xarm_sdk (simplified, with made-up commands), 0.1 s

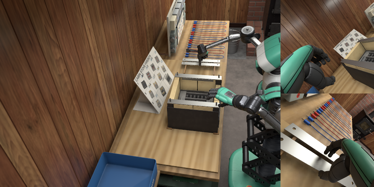R 516 -492 56, 1 -8 -100, 1 -100 8, 47, tips 15 16 125, 24 77 125, 7 77 125, -10 40 66, -21 39 60. L 361 360 407, 47 -33 -82, -68 46 -57, 42, tips 15 -18 125, 22 -75 126, 4 -75 125, -13 -76 122, -28 -77 109. Base. Camera 347 1456 1360, 27 -73 -63, -96 -26 -11
right.set_servo_cartesian([516.0, -492.1, 56.5, 175.3, -0.3, 0.7])
right.set_gripper_position(412)
right.move_thumb(15.3, 15.5, 125.0)
right.move_index(24.2, 77.2, 125.2)
right.move_middle(6.6, 76.9, 124.9)
right.move_ring(-9.9, 40.4, 65.8)
right.move_little(-21.2, 38.8, 59.8)
left.set_servo_cartesian([360.6, 360.3, 407.0, -145.0, -0.5, -124.7])
left.set_gripper_position(370)
left.move_thumb(14.5, -18.4, 124.5)
left.move_index(21.5, -75.2, 125.9)
left.move_middle(3.6, -75.1, 125.5)
left.move_ring(-12.8, -75.6, 121.9)
left.move_little(-27.6, -77.2, 109.1)
base.move(0.0, 0.0, 0.0)

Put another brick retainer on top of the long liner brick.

right.set_servo_cartesian([515.6, -482.5, 52.6, 175.1, -0.2, 0.7])
right.set_gripper_position(409)
right.move_thumb(15.4, 15.7, 124.8)
right.move_middle(6.5, 76.9, 124.9)
right.move_ring(-9.9, 40.5, 65.7)
right.move_little(-20.9, 39.2, 59.5)
left.set_servo_cartesian([360.1, 361.2, 407.0, -144.9, -0.5, -124.7])
left.move_thumb(14.6, -18.4, 124.5)
left.move_index(21.4, -74.7, 125.9)
left.move_middle(3.6, -74.7, 125.4)
left.move_ring(-12.8, -75.1, 121.9)
left.move_little(-27.7, -76.8, 109.1)
